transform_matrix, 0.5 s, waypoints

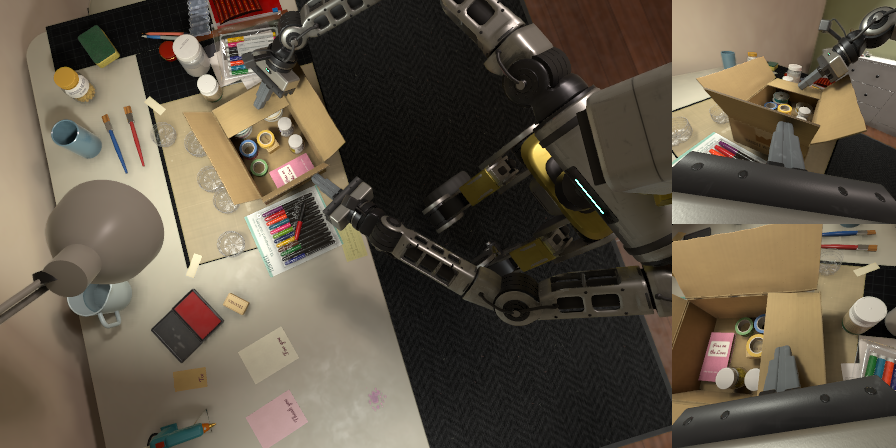R 451 -600 107, 63 8 -77, 13 -99 0, 0. L 450 -350 146, 22 -93 -29, -98 -19 -10, 0. Camera 553 -128 1134, -8 -12 -99, -81 58 -1
right matrix: 0.762 0.128 0.635 0.451 0.099 -0.992 0.082 -0.600 0.640 0.001 -0.768 0.107; gripper: 0.000
left matrix: -0.039 -0.976 0.216 0.450 -0.308 -0.194 -0.931 -0.350 0.951 -0.103 -0.293 0.146; gripper: 0.000

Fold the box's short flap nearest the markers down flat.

right matrix: 0.762 0.127 0.635 0.451 0.098 -0.992 0.081 -0.598 0.640 0.000 -0.768 0.100
left matrix: -0.039 -0.976 0.216 0.450 -0.308 -0.194 -0.931 -0.350 0.951 -0.102 -0.293 0.146
